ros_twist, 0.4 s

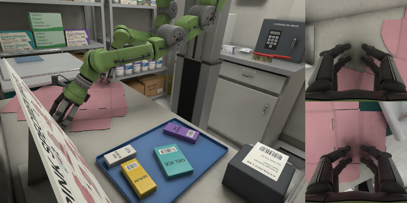R 445 -182 908, 33 -17 -93, -47 -88 0, 21, tips 18 -19 147, 18 18 146, -18 18 146, -18 -18 146. L 769 88 909, 65 -9 -76, -19 -98 -5, 24, tips 18 20 147, 18 -20 146, -18 -20 146, -18 20 146. Base. Camera 874 708 1279, -59 -67 -46, -77 64 5

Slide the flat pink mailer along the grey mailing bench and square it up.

right_twist: {linear: {x: -0.001, y: -0.001, z: -0.025}, angular: {x: 0.00, y: -0.01, z: 0.04}}
right_gripper: {position: 0.025}
right_thumb: {thumb_x: 0.000, thumb_y: 0.000, thumb_z: 0.000}
right_index: {index_x: 0.000, index_y: 0.000, index_z: 0.000}
right_middle: {middle_x: 0.000, middle_y: 0.000, middle_z: 0.000}
right_ring: {ring_x: 0.000, ring_y: 0.000, ring_z: 0.000}
left_twist: {linear: {x: -0.044, y: 0.031, z: -0.017}, angular: {x: 0.00, y: 0.02, z: 0.02}}
left_gripper: {position: 0.025}
left_thumb: {thumb_x: 0.000, thumb_y: 0.000, thumb_z: 0.000}
left_index: {index_x: 0.000, index_y: 0.000, index_z: 0.000}
left_middle: {middle_x: 0.000, middle_y: 0.000, middle_z: 0.000}
left_ring: {ring_x: 0.000, ring_y: 0.000, ring_z: 0.000}
cmd_vel: {linear: {x: 0.000, y: 0.000}, angular: {z: 0.000}}
